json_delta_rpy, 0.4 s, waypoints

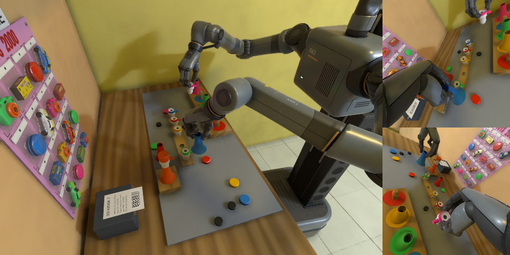R 584 -201 185, 0 0 -100, 73 68 0, 25, tips 16 27 123, 25 68 124, 6 68 124, -14 42 56. L 612 130 169, 0 0 -100, -77 64 0, 16, tips 17 -31 123, 25 -63 125, 6 -63 124, -14 -43 56. Base. Camera 701 616 626, -10 -75 -65, -99 16 -3

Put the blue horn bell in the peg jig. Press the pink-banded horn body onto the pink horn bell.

{"right": {"position": {"x": -32.5, "y": -94.9, "z": 17.8}, "rotation": {"roll": -0.3, "pitch": 0.3, "yaw": 0.5}, "grip": 0.10, "thumb": {"thumb_x": 5.1, "thumb_y": 35.7, "thumb_z": -15.0}, "index": {"index_x": -1.0, "index_y": -17.8, "index_z": -5.9}, "middle": {"middle_x": 0.0, "middle_y": -18.9, "middle_z": -8.0}, "ring": {"ring_x": 0.1, "ring_y": 0.0, "ring_z": -0.1}}, "left": {"position": {"x": -2.5, "y": -6.9, "z": 1.8}, "rotation": {"roll": -0.2, "pitch": 0.0, "yaw": -0.2}, "grip": 0.01, "thumb": {"thumb_x": 2.1, "thumb_y": -19.9, "thumb_z": -7.2}, "index": {"index_x": -1.0, "index_y": 10.9, "index_z": -4.0}, "middle": {"middle_x": 0.0, "middle_y": 10.0, "middle_z": -4.1}, "ring": {"ring_x": 0.2, "ring_y": 0.4, "ring_z": 0.0}}}
